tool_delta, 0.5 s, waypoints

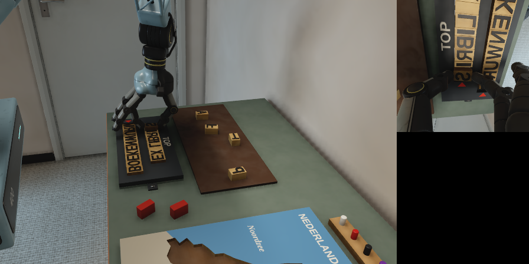R -141 498 928, -12 99 -3, -96 -12 -24, 36, tips 0 -31 175, 30 106 171, 0 28 178, -30 106 171. Camera 536, 0 50 87, 100 -1 0

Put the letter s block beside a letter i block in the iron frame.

R504502506512500500485t500503499i500500500m500494499r500500500
